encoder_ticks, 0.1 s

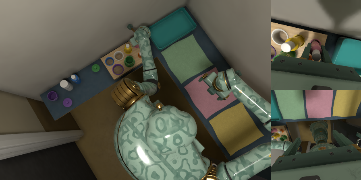R joints 119 12 -100 106 -95 95 -119, 348 5 412, 0 0 -100, 0 -100 0, 110. L joints 27 -10 57 98 113 111 163, 345 495 85, 3 21 -98, 98 -18 -1, 32. Torso joints 447. Base. Camera -31 123 1472, 11 11 -99, 73 -68 1
3406,2188,908,3259,972,3128,693,110,2357,1932,2692,3167,3332,3314,3906,32,447,0,0,2048

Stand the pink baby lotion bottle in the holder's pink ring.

3406,2188,908,3259,972,3128,693,110,2355,1933,2694,3159,3340,3301,3916,22,447,0,0,2048
